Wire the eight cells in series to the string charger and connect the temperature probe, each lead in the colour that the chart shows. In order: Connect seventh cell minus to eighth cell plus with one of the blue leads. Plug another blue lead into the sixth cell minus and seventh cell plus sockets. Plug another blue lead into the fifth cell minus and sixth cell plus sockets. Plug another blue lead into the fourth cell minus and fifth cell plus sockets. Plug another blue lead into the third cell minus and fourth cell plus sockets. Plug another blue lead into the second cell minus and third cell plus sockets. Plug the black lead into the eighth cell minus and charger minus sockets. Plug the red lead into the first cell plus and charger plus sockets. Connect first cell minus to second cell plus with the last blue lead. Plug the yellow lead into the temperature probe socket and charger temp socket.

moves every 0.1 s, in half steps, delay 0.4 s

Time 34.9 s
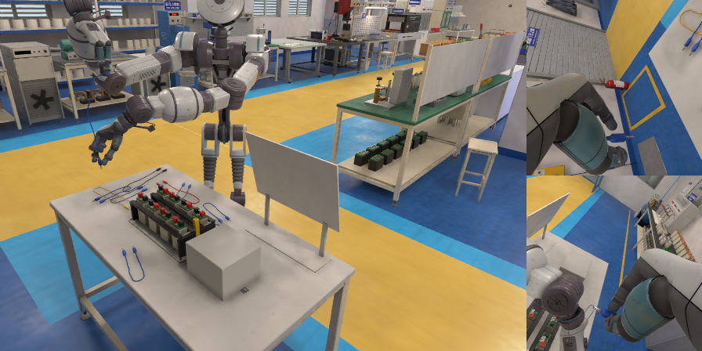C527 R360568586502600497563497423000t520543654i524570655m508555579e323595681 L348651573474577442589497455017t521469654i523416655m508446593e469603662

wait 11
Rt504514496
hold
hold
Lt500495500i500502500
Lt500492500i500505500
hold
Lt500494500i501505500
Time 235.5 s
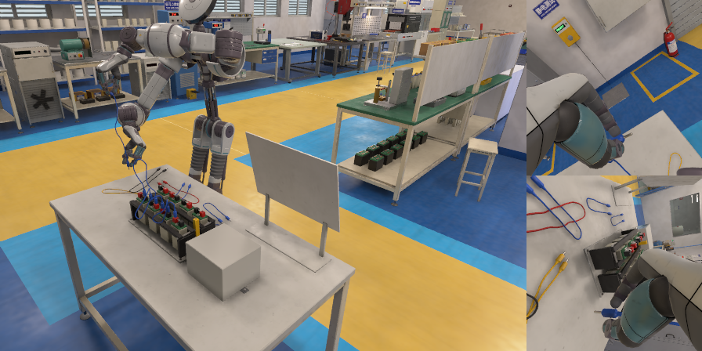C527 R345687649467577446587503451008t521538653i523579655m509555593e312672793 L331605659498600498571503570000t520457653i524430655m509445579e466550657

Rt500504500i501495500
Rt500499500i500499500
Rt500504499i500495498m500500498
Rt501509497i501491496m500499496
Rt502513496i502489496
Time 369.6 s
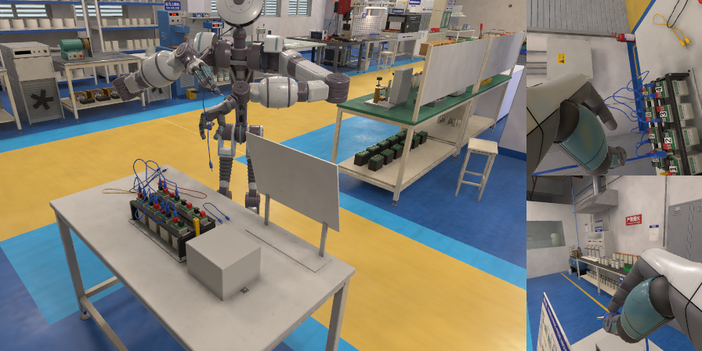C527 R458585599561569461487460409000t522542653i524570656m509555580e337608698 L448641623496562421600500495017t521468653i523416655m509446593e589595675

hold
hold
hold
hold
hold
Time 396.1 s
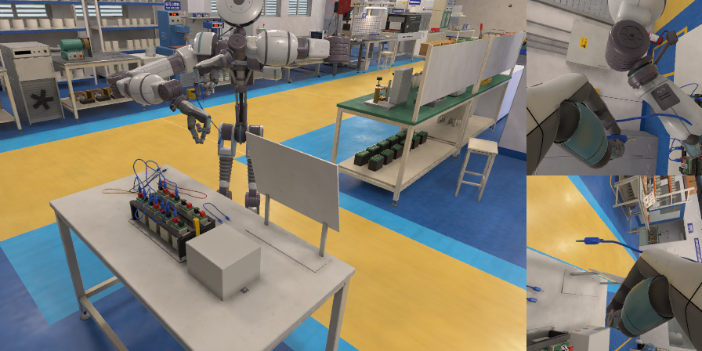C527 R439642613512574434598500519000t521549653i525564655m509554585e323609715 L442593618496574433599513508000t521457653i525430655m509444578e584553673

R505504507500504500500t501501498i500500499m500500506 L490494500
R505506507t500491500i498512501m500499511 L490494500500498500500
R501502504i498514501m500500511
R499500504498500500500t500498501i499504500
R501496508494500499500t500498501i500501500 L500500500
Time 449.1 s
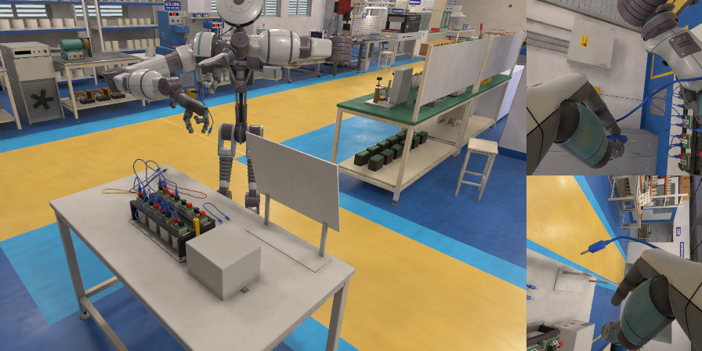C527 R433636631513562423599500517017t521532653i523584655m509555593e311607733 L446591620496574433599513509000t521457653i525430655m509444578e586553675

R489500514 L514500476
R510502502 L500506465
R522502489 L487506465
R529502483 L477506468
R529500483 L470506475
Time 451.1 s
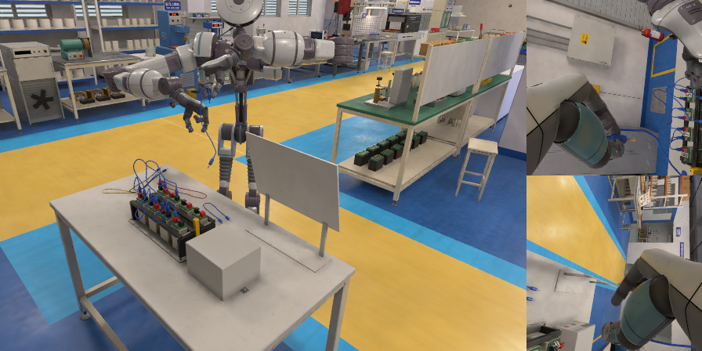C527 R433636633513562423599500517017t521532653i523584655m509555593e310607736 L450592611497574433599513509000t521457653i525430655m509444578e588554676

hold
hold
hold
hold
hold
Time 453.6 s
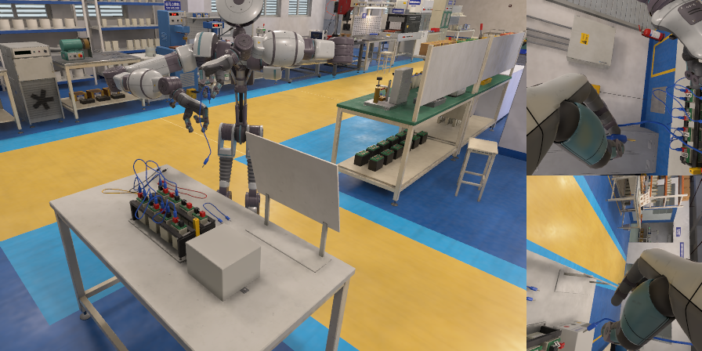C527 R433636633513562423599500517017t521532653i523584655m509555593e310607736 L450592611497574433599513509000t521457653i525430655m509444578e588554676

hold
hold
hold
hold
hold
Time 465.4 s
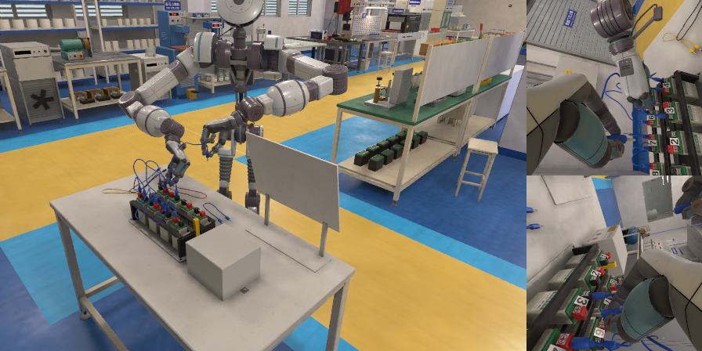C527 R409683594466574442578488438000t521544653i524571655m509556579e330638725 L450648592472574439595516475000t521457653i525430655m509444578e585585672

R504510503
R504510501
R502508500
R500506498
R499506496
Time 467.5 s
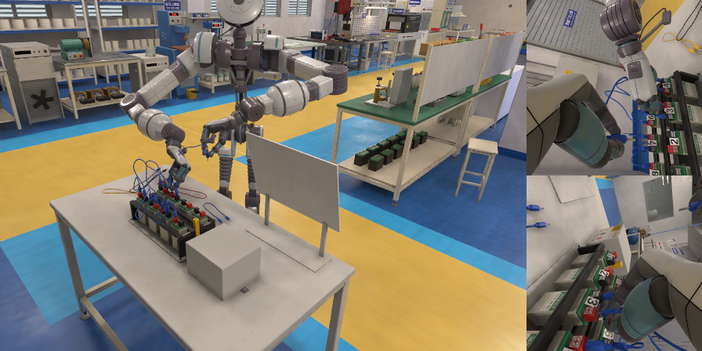C527 R410689594466574442578488438000t521545653i524571655m509555579e332641726 L450648592472574439596516475000t521457653i525430655m509444578e585585672

R494526501
Rt505528488
hold
R494520501
hold
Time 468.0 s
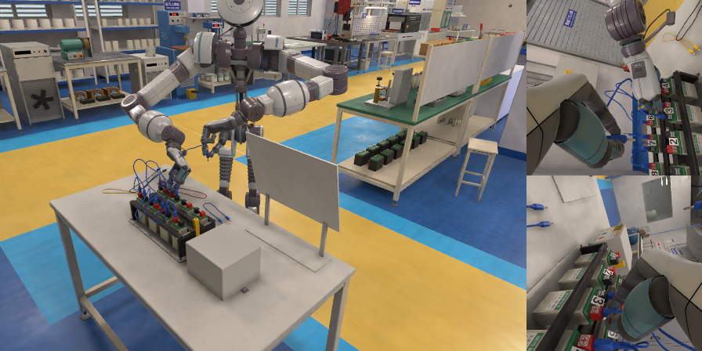C527 R410691595466574441578487439000t520546652i524572655m509556579e332642727 L450648593472574440596516475000t521457653i525430655m509444578e585585672

R494516501
R496508499
R500500500t505520493i504476491 L498498498
R500498500t501507498i501492498
Rt499500500i500501500
hold
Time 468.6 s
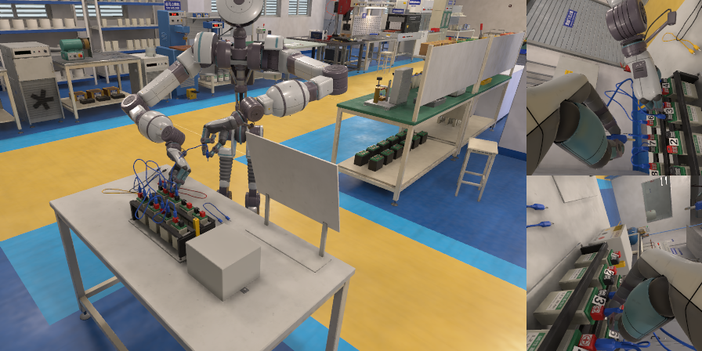C527 R410691595466574441578487439000t518548652i524573655m509556579e332643728 L450648593472574440595516475000t521457653i525430655m509444578e585585672

Rt500500499
Rt500499499i500500499
Rt500497499i500502499
R500502500t501493500i499505499m500498503
Rt502493501m500499504
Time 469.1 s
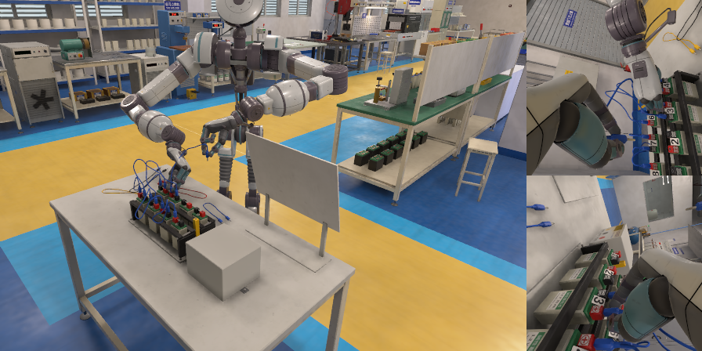C527 R410691595466574442578488438000t518546652i524575656m509556578e332642727 L450647592472574439595516475000t521457653i525430655m509444578e585585672

Ri500502500m500499509
Rt503496502m500501506
R501502504m500500504
R504500511t503496502m500500503
R511492520
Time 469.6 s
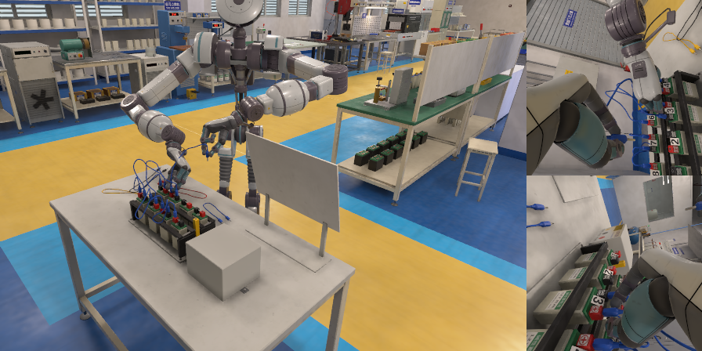C527 R410690595466574442578488438005t519541652i523578654m509555582e332642727 L450647592472574439596516475000t521457653i525430655m509444578e585585672

R519480532t501500500i500499500m499500503 L498502500
R523464542t499501499m499500503e488492510 L490510498
R520450548t499502499e482484511 L480524499
R501438545m500500502e471472515 L458546495
R473436542e458458523 L439566490
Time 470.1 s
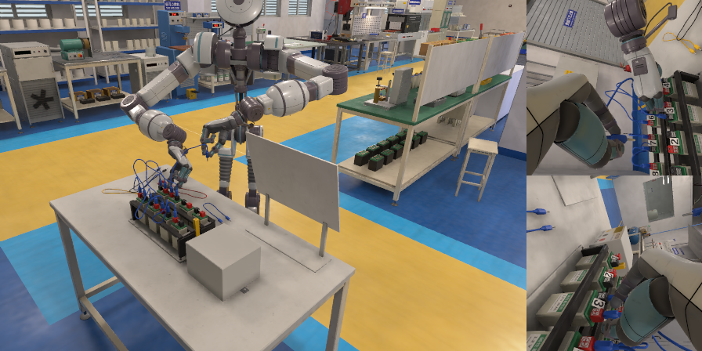C527 R411689598466574442578488438010t522536654i524579655m509555589e332642728 L449647592472574439595516475000t521457653i525430655m509444578e585585672

R440438533e445444536 L429580486500500498500
R418440527m500500501e440434545 L428580484
R413440522e441430549 L437572477
R419448523e447434550 L452570470498502500500
R439462516e463450539 L468562462
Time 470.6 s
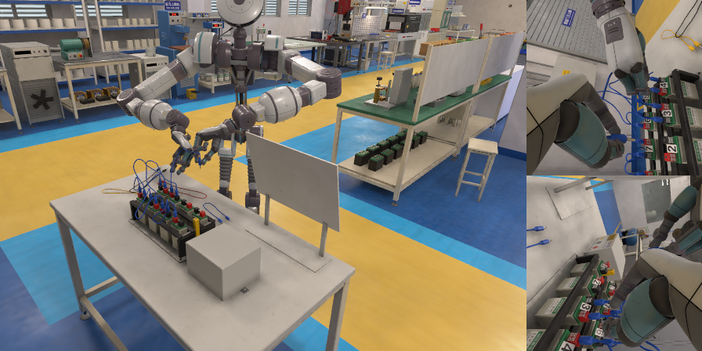C527 R411675610465574442578488438008t522538653i524578655m508555592e325637732 L440658591472575440595516475000t521457653i525430655m509444578e578589668

R462472508e478466525 L480552462
R483488503e490484511 L490532474
Re497494504
L500500498
hold
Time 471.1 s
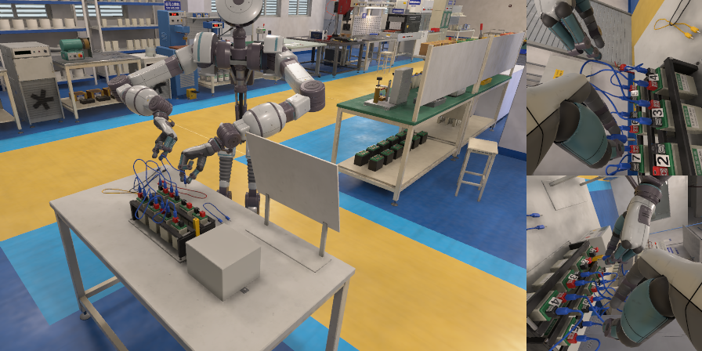C527 R392662615466574442578488438008t522538653i524578655m508554593e312621744 L427676584472575440595515474000t521457653i525430655m509444578e561603662

hold
hold
R500500498 L500502500
R500502498 L500504502
hold
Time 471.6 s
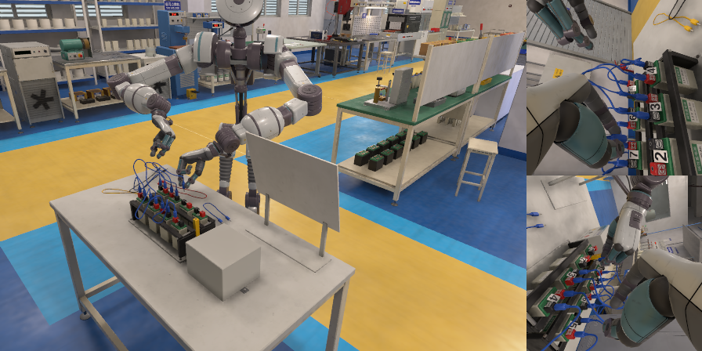C527 R390661615466574442578488438008t522538653i524578655m508554593e311619745 L426679581472574440595515474000t521457653i525430655m509444578e557608663

hold
R500500500
hold
L499506496
L496516489
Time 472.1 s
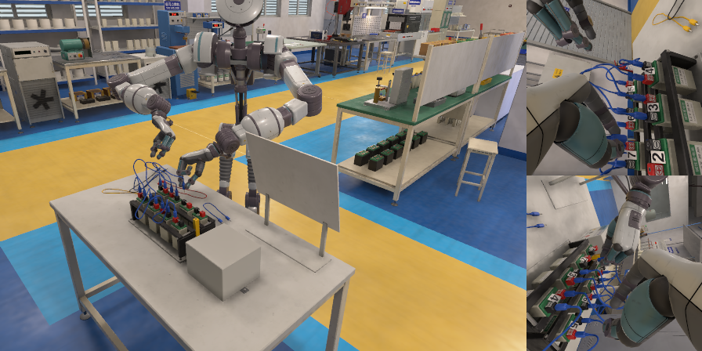C527 R390661615466574442578488438008t522538653i524578655m508554593e311619745 L426679582472574440595515474000t521457653i525430655m509444578e557608663

L492524487
L494522489500500498500
L497510491
L501502496
hold
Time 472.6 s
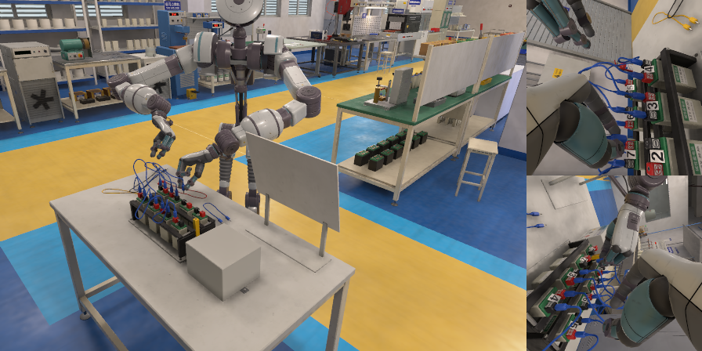C527 R390661615466574442578488438008t522538653i524578655m508554593e311619745 L425680581472574440595515474000t521457653i525430655m509444578e556610663

hold
hold
hold
hold
L500498500
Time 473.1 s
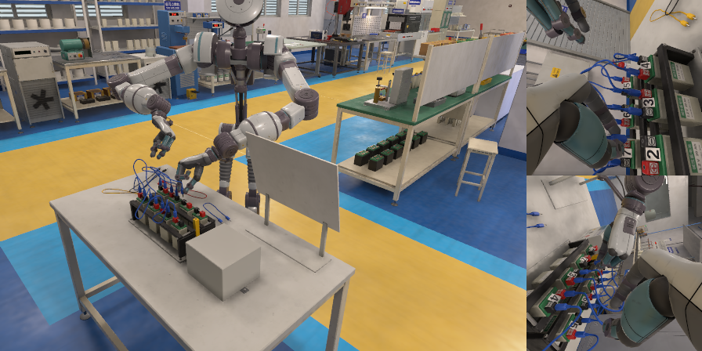C527 R390661615466574442578488438008t522538653i524578655m508554593e311619745 L425683579472575440595515474000t521457653i525430655m509444578e554613663

hold
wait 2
L500504500
L502506500
L504510503
L504510503
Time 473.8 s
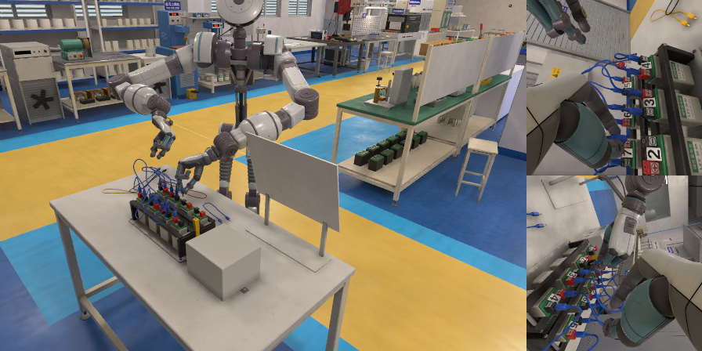C527 R390661615466574442578488438008t522538653i524578655m508554593e311619745 L425683579472575440595515474000t521457653i525430655m509444578e554612663

L504510503
L504508501
L500508498
L496506497
L494506497e494502497
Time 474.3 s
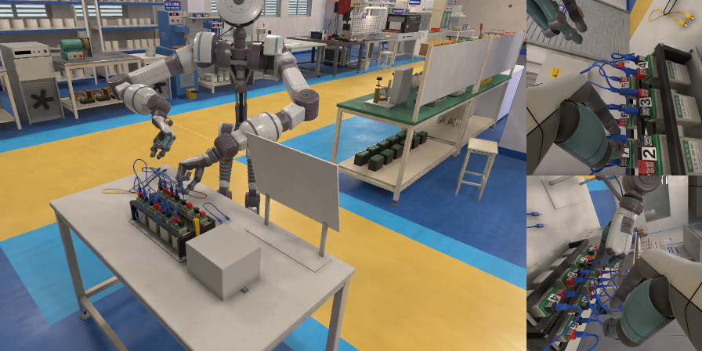C527 R390661615466574442578488438008t522538653i524578655m508554593e311619745 L425685579472575440595515474000t521457653i525430655m509444578e554614664

L497506495e494502497
L498506498e496504499
L500504500e498504502
L500506500e500504502
L500508502e500506502
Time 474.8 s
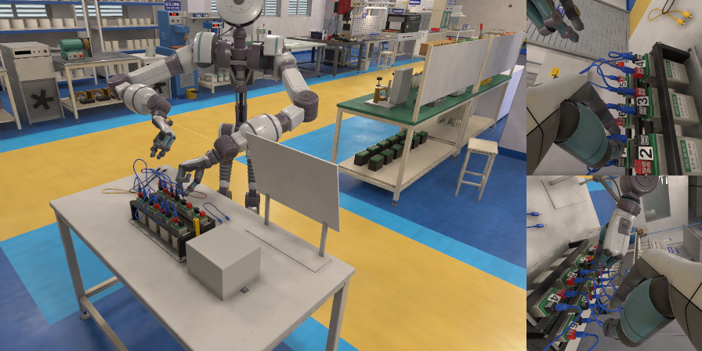C527 R390661615466574442578488438008t522538653i524578655m508554593e311619745 L425687579472575440595515474000t521457653i525430655m509444578e554615664

L500506502e500504502
Le500502500
hold
hold
hold
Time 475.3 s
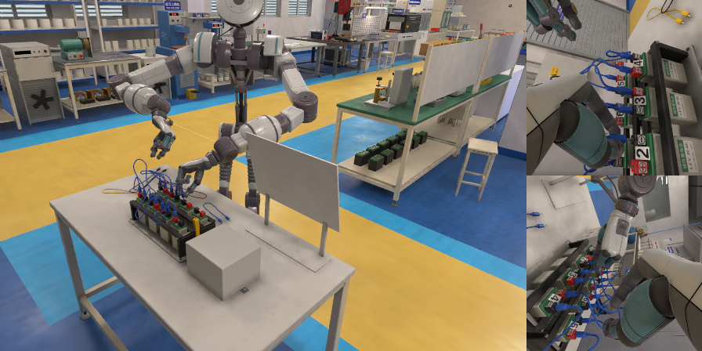C527 R391661615466574442578488438008t522538653i524578655m508554593e311619745 L425688579472575440595515474000t520457653i525430655m509444578e553616664

L502506498500500502500t503486495i502516494m500500501
L504510499t504476491i504525489
L506514499498500502500t505472489i506529487
L506520499498500502500
L507522497i503530486m500500499
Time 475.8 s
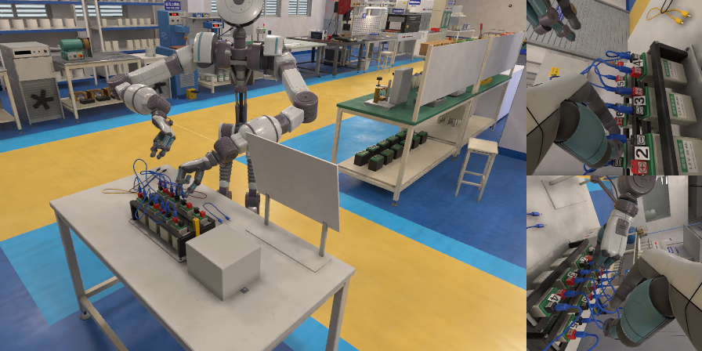C527 R390661615466574442578488438008t522538653i524578655m508554593e311619745 L425688579472575440595515474000t520457653i525430655m509444578e553616664

L507524497
L507528495
L507528495
hold
L505512493
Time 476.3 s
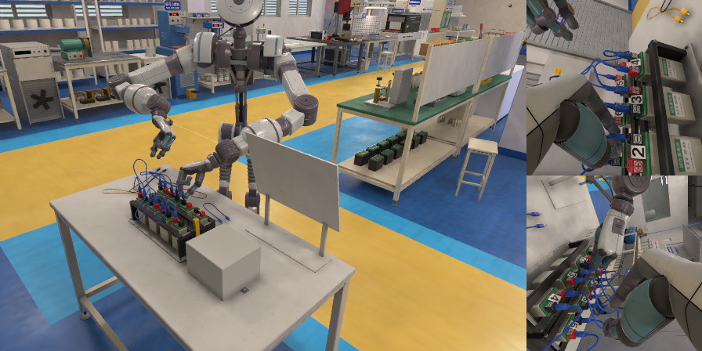C527 R390661615466574442578488438008t522538653i524578655m508554593e311619745 L425690579470573439595516474000t519455652i524430655m509444579e554621666

hold
hold
L503506496e499492496
L500500498t506481494i504523491e501484494
L500500498t502493498i501508497e501488496
Lt499500500i499500500e500496500
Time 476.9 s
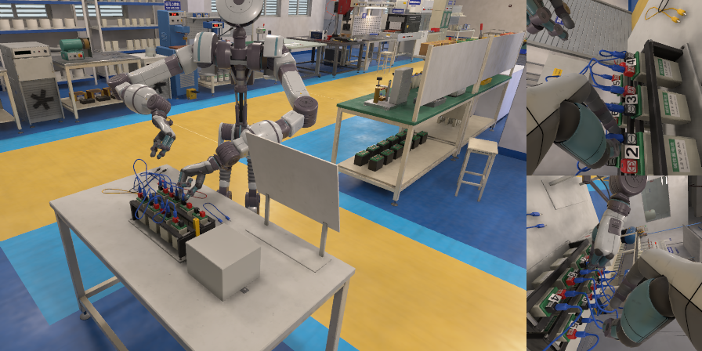C527 R390661615466574442578488438008t522538653i524578655m508554593e311619745 L426692580470573439595517474000t517454651i525429655m509444578e554623667

Lt499500500i499499500
L500500498t500501500
Li500500499
Lt500503499i499498499
Lt502506500i499494499m500501504
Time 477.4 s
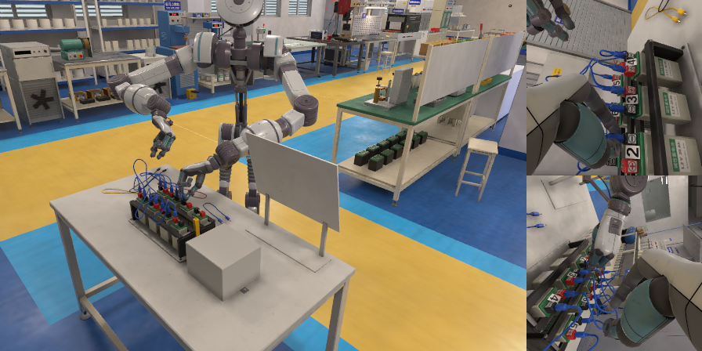C527 R391661615466574442578488438008t522538653i524578655m508554593e311619745 L426692580471573439595516474000t517455652i525428655m509444578e554621666

Lt503507501i499494500m500504505
Lt503504501i499496500m500501506
L500502502t503501501i500499500m500502506
L501500506i500501500m499499508
L504498511
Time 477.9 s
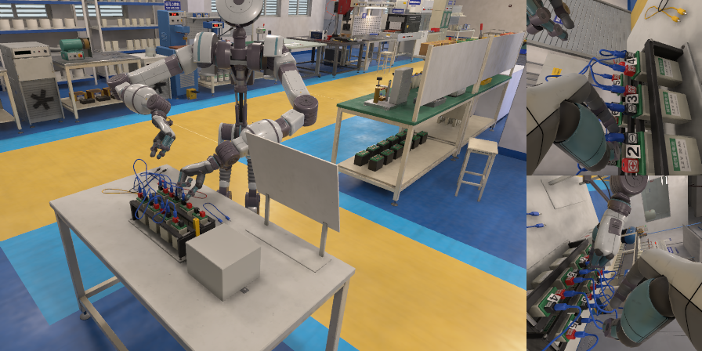C527 R390661615466574442578488438008t522538653i524578655m508554593e311619745 L426692579471574439595516474004t517458651i524425654m509444579e554621666

L511492522m500498504
L517484531m500499502e531466497
L520468540m500500502e540440492
L522454548e542416489
L521438554e547416496
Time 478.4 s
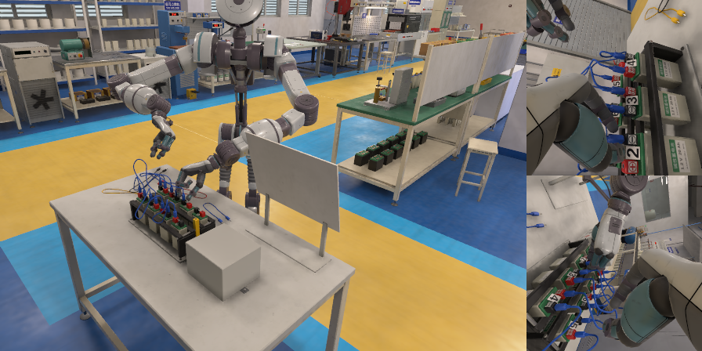C527 R390661615466574442578488438008t522538653i524578655m508554593e311619745 L426692580471574439595516474008t521462653i523421655m509447589e555620666

L518424560e553448509
L512422561e554482519
L509430554e545496520
L504444539
L500462522
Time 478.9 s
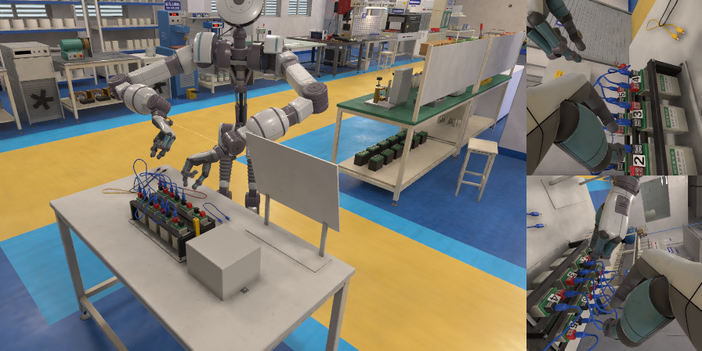C527 R390661615466574442578488438008t522538653i524578655m508554593e311619745 L431682591471573438595516474008t521462653i523422655m508446593e565603664

L498486512
hold
L500500500
L500498498
B499501499
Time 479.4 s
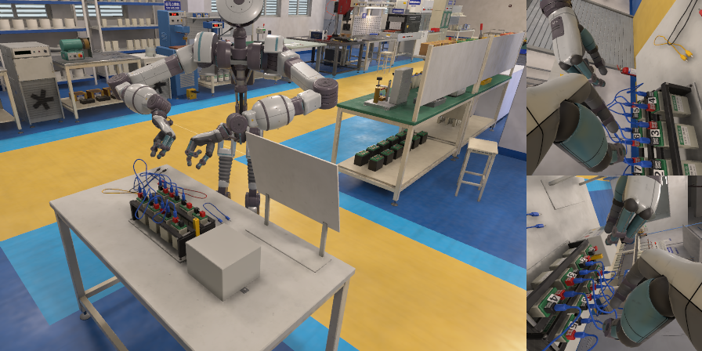C527 R391661615466574442578488438008t522538653i524578655m508554593e311619745 L433665603471573439595516474008t521462653i523422655m508446593e576600669

B492504494
B480510485
B466517475
B455523467
B449526462
